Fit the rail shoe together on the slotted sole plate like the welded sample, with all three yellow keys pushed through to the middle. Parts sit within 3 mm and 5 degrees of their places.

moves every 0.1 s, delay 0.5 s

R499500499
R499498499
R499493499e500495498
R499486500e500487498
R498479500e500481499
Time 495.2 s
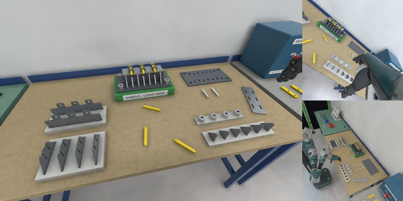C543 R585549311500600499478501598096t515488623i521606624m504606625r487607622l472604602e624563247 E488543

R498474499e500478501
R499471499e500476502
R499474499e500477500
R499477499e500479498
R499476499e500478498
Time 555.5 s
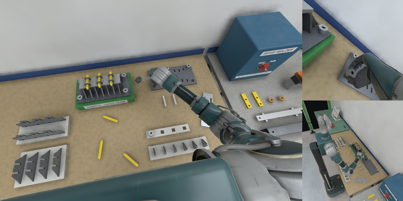C564 R502670366502600501482499598019t515529624i523563625m506563625r490543556l478542551e567621283 E490564

R500505498
R500505498
R499505498
R499505498t501518494m500491497
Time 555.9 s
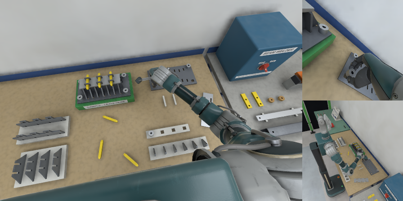C564 R502671366502600501481500598019t515529624i523563625m506563625r490543556l478542551e567621283 E490564

R499505499
R499506499
R499506500
R499505499
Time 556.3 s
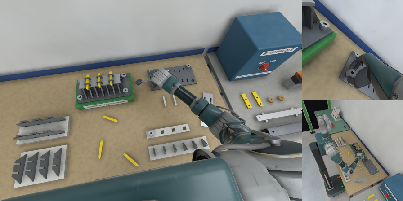C564 R503674365503600501481500598019t515529624i523563625m506563625r490543556l478542551e567621282 E490564

hold
R500503499499500500500
hold
hold
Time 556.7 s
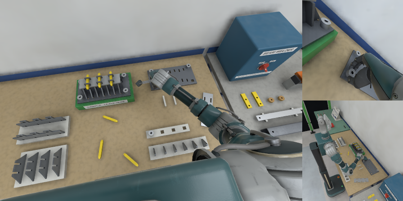C564 R503676365503600501481500598020t515529624i523563625m506563625r490543556l478542551e566622282 E490564

R499499499500500500500
hold
hold
hold
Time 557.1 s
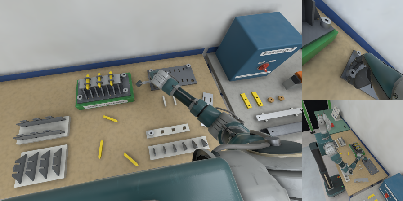C564 R502676366502600501481500598019t515528624i523563625m506563625r490543556l478542551e566622282 E490564

R499499499
hold
hold
hold
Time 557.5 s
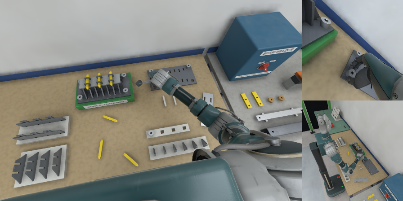C564 R502676365502600500481500598020t515528624i523563625m506563625r490543556l478542551e566622282 E490564

Ri499492498m500493497
Rt500509498i500496499m500496499
Rt500499500i500500499m500499500
Ri500501500m500501500
Rt500499500i499502500m500502500
Rt500499500i500503501m500503500
Rt500497500i500503500m500504500
Rt500493500i500507500m500508500r500499502l500500502
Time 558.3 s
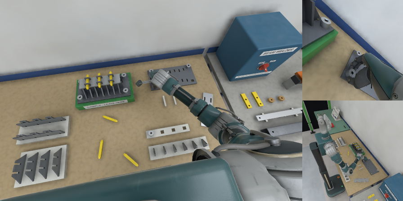C564 R502676365502600500481500598020t515528624i524563625m506563625r490543556l478542551e566622282 E490564

Rt500495500i500506500r500498506l500499503
Ri500505500r500499505
Rr500499503l501498505
R500497499t501500500r501498504l501499503
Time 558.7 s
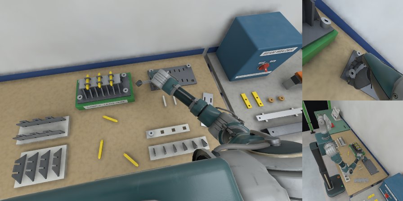C564 R502676365502600500481500598026t515525624i523566625m506565625r490543556l478542551e566622282 E490564

R500494499l500500503
R500487497r500499503l500500502
R499480493i500501501m500501500
R498479481r500501502l501499502
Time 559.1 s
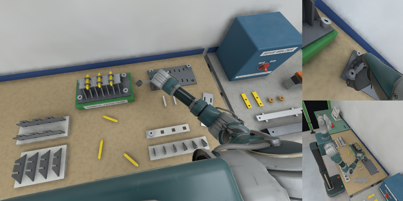C564 R502676365502600500481500598038t514520624i523572625m506573625r490541561l478540555e566622282 E490564

R497484467500501500500
R497492454r500501501
R496496448
R496498446t500499500e515504472
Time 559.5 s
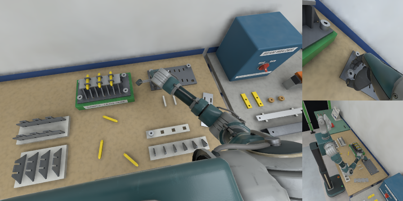C564 R503671364502600500481500598038t515520624i523573625m506573625r490539565l478540558e568621282 E490564

R495498446t499500500
R495498446t500499500i500501500m500501500
R495499446t500501500i500500499m501500500
R496499446t500499500i500501500m500501500
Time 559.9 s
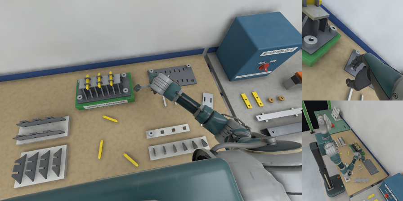C564 R502667348502600501482500598039t515520624i523574626m506574625r490540566l479539560e573623272 E490564

R496499446499500501500e510499469
R495498447e510498470
R496498448e508498470
R496500454e505498472
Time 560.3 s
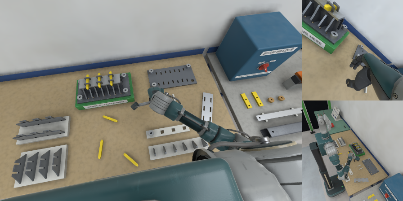C564 R500667327502600501482500598040t515520624i523574626m506574625r490540566l479539560e577625260 E490564

R496502461500500500500e504497476
R497505472e503497483
R498508482
R499508491
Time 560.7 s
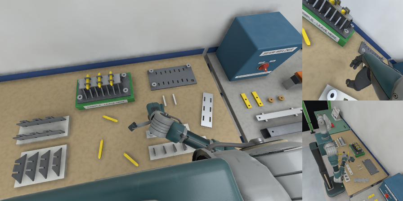C564 R499666308500600500482500598041t515519624i523575626m506575625r490540566l479539560e580625251 E490564

hold
hold
hold
R499504500
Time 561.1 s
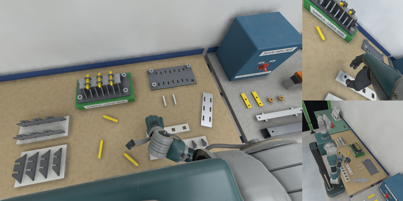C564 R499667294500600500482500598041t515519624i523575626m506575625r490540566l479539560e582624241 E490564

R499509500t500501500i500499500m500499500
R500514500
R500516499i500498500
R500515499t500501500i500499500m500499500
R499512499
